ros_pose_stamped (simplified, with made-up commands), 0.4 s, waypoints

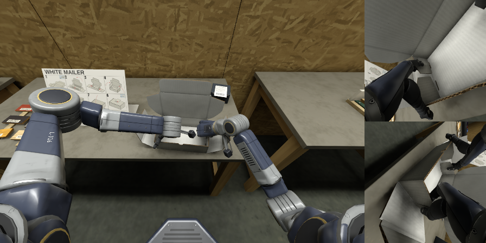R 534 -121 30, 54 -21 -82, 11 98 -18, 0, tips 11 35 124, 18 48 125, 5 47 123, -10 43 56, -22 42 51. L 506 115 49, -3 43 -90, -100 -3 2, 96, tips 1 20 117, 26 -119 117, 0 -118 119, -13 -118 115, -28 -114 95. Base. Head 0 48. Camera 108 1 595, 67 0 -74, 0 -100 0
right_pose: {position: {x: 0.5341, y: -0.1213, z: 0.0299}, orientation: {x: 0.027, y: 0.953, z: -0.102, w: 0.284}}
right_gripper: {position: 0.0000}
right_thumb: {thumb_x: 0.0112, thumb_y: 0.0355, thumb_z: 0.1244}
right_index: {index_x: 0.0183, index_y: 0.0481, index_z: 0.1247}
right_middle: {middle_x: 0.0051, middle_y: 0.0472, middle_z: 0.1225}
right_ring: {ring_x: -0.0099, ring_y: 0.0433, ring_z: 0.0558}
right_little: {little_x: -0.0218, little_y: 0.0417, little_z: 0.0508}
left_pose: {position: {x: 0.5061, y: 0.1154, z: 0.0494}, orientation: {x: -0.700, y: 0.680, z: 0.164, w: 0.144}}
left_gripper: {position: 0.0960}
left_thumb: {thumb_x: 0.0007, thumb_y: 0.0202, thumb_z: 0.1166}
left_index: {index_x: 0.0255, index_y: -0.1186, index_z: 0.1173}
left_middle: {middle_x: 0.0000, middle_y: -0.1185, middle_z: 0.1187}
left_ring: {ring_x: -0.0130, ring_y: -0.1178, ring_z: 0.1153}
left_little: {little_x: -0.0279, little_y: -0.1144, little_z: 0.0948}
base: {forward: 0.0000, left: 0.0000, turn_left: 0.000}
head: {pan: 0.000, tilt: 0.836}

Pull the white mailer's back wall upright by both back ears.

right_pose: {position: {x: 0.5340, y: -0.1233, z: 0.0127}, orientation: {x: 0.026, y: 0.956, z: -0.103, w: 0.273}}
right_thumb: {thumb_x: 0.0181, thumb_y: 0.0631, thumb_z: 0.1131}
right_index: {index_x: 0.0193, index_y: 0.0356, index_z: 0.1197}
right_middle: {middle_x: 0.0050, middle_y: 0.0405, middle_z: 0.1192}
right_ring: {ring_x: -0.0100, ring_y: 0.0427, ring_z: 0.0559}
right_little: {little_x: -0.0214, little_y: 0.0417, little_z: 0.0508}
left_pose: {position: {x: 0.5079, y: 0.1163, z: 0.0462}, orientation: {x: -0.688, y: 0.665, z: 0.208, w: 0.200}}
left_gripper: {position: 0.0957}
left_thumb: {thumb_x: 0.0037, thumb_y: 0.0182, thumb_z: 0.1179}
left_index: {index_x: 0.0232, index_y: -0.1192, index_z: 0.1171}
left_middle: {middle_x: 0.0020, middle_y: -0.1190, middle_z: 0.1194}
left_ring: {ring_x: -0.0127, ring_y: -0.1180, ring_z: 0.1152}
left_little: {little_x: -0.0279, little_y: -0.1149, little_z: 0.0947}
